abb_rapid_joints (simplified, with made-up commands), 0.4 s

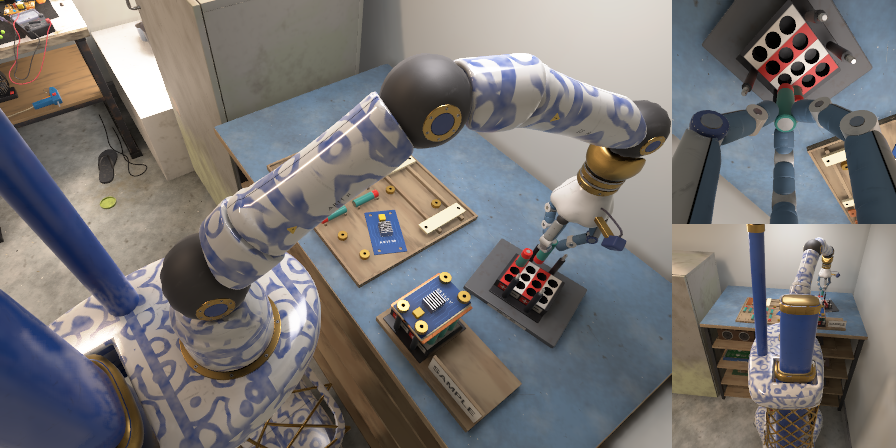R joints 16 48 -11 65 8 69 -144, 601 -215 989, -2 -1 -100, -48 88 0, 14, tips 0 -14 146, 13 8 146, -13 8 146. Torso joints 567. Base. Camera 16 -317 1597, 38 48 -79, 79 -61 2
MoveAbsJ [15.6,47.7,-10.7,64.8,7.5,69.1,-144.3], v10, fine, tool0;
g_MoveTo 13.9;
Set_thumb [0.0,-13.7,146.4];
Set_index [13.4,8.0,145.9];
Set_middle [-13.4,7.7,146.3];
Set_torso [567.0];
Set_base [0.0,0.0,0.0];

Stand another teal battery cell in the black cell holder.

MoveAbsJ [15.8,49.2,-10.0,67.6,7.7,64.3,-144.4], v80, fine, tool0;
g_MoveTo 0.0;
Set_thumb [0.0,-8.6,143.7];
Set_index [7.0,4.6,142.9];
Set_middle [-7.0,3.8,143.1];
Set_base [0.0,-0.2,0.0];
